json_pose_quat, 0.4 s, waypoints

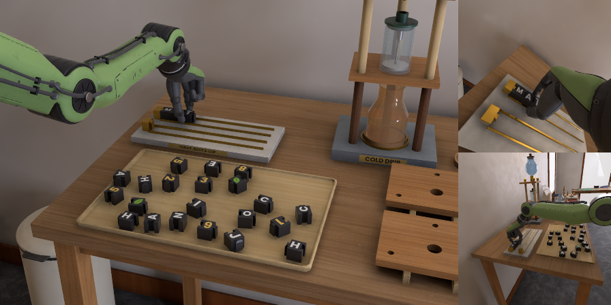R 731 -106 35, 2 -6 -100, 98 20 0, 17, tips 15 24 124, 15 70 125, 6 43 74, -10 40 65. Base. Camera -245 -778 596, 76 44 -49, 50 -87 0
{"arm": {"position": [0.731, -0.106, 0.035], "rotation": [0.025, 0.633, 0.773, -0.019], "gripper": 0.017, "thumb": [0.015, 0.024, 0.124], "index": [0.015, 0.070, 0.125], "middle": [0.006, 0.043, 0.074], "ring": [-0.010, 0.040, 0.065]}, "base": [0.000, 0.000, 0.000]}

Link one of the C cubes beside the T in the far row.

{"arm": {"position": [0.721, -0.120, 0.063], "rotation": [0.032, 0.633, 0.773, -0.026], "gripper": 0.020, "thumb": [0.015, 0.022, 0.124], "index": [0.016, 0.072, 0.125], "middle": [0.006, 0.044, 0.074]}}
